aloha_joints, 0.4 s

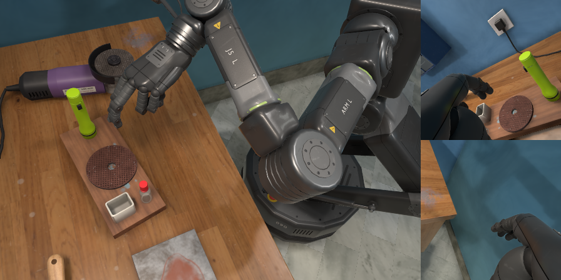R joints 134 7 -82 96 -92 98 -91, 431 73 214, 0 0 -100, 100 0 0, 96, tips 15 -12 123, 21 106 124, 4 106 125, -13 107 122, -28 104 102. L joints -21 93 53 122 45 -116 87, 389 548 135, 8 30 -95, -26 -92 -31, 89, tips 14 5 125, 24 -99 126, 7 -99 126, -10 -41 66, -22 -39 59. Torso joints 174. Camera 119 846 628, 21 -51 -83, -88 -47 7
[-0.369, 1.619, 0.933, 2.131, 0.786, -2.032, 1.512, 0.93, 0.014, 0.005, 0.125, 0.024, -0.099, 0.126, 0.007, -0.099, 0.126, -0.010, -0.041, 0.066, -0.022, -0.039, 0.059, 2.345, 0.124, -1.430, 1.680, -1.603, 1.710, -1.592, 1.00, 0.015, -0.012, 0.123, 0.021, 0.106, 0.124, 0.004, 0.106, 0.125, -0.013, 0.107, 0.122, -0.028, 0.104, 0.102, 0.174]

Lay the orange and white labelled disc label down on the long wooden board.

[0.215, 1.704, 0.349, 2.143, 0.891, -2.004, 1.569, 0.93, 0.015, 0.005, 0.125, 0.024, -0.099, 0.126, 0.007, -0.099, 0.126, -0.010, -0.041, 0.066, -0.021, -0.039, 0.058, 2.357, 0.125, -1.430, 1.677, -1.595, 1.710, -1.593, 1.00, 0.015, -0.012, 0.123, 0.021, 0.106, 0.124, 0.004, 0.106, 0.125, -0.013, 0.107, 0.122, -0.028, 0.104, 0.102, 0.172]
